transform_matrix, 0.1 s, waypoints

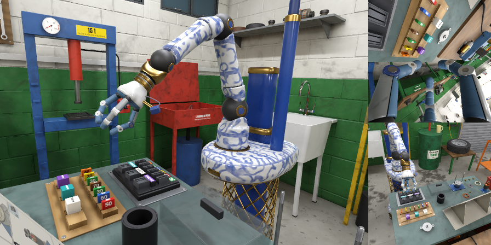R 613 -53 195, 67 -13 -73, 73 -3 68, 40, tips 0 -28 147, 24 14 147, -24 14 147. Base. Camera 864 528 335, -67 -71 -21, -73 68 3
matrix: 0.113 0.733 0.671 0.613 0.990 -0.029 -0.134 -0.053 -0.079 0.680 -0.729 0.195; gripper: 0.040; thumb: 0.000 -0.028 0.147; index: 0.024 0.014 0.147; middle: -0.024 0.014 0.147
base: 0.000 0.000 0.000

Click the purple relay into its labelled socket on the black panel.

matrix: 0.399 0.610 0.685 0.640 0.871 -0.485 -0.076 -0.067 0.286 0.627 -0.725 0.172
base: 0.001 0.001 0.000
